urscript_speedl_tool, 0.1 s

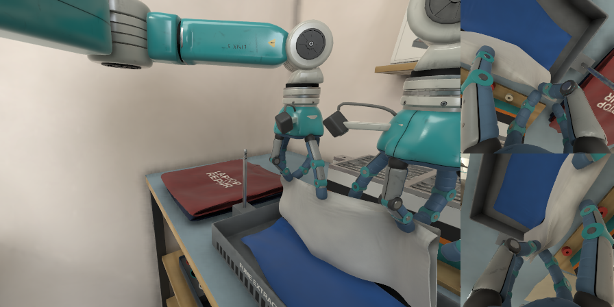R 200 138 210, 0 100 1, 97 0 25, 0, tips 0 -2 120, 75 0 122, 0 11 120, -40 0 123. L 119 141 368, 0 100 -1, -97 0 -24, 0, tips 0 11 120, 76 0 122, 0 -1 118, -41 0 123. Base. Head 39 15. Camera 271, 0 26 97, 100 0 0

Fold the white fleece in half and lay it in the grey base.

speedl(in_tool([-0.009, -0.013, 0.021, 0.00, 0.00, 0.00]), a=5) # right
rq_move(255) # right
set_thumb([0.000, 0.000, 0.000]) # right
set_index([0.000, 0.000, 0.000]) # right
set_middle([0.000, 0.000, 0.000]) # right
set_ring([0.000, 0.000, 0.000]) # right
speedl(in_tool([0.001, 0.012, 0.019, 0.00, 0.00, 0.00]), a=5) # left
rq_move(255) # left
set_thumb([0.000, 0.000, 0.000]) # left
set_index([0.000, 0.000, 0.000]) # left
set_middle([0.000, 0.000, 0.000]) # left
set_ring([0.000, 0.000, 0.000]) # left
set_base([0.000, 0.000, 0.00])
set_head([0.00, 0.00])
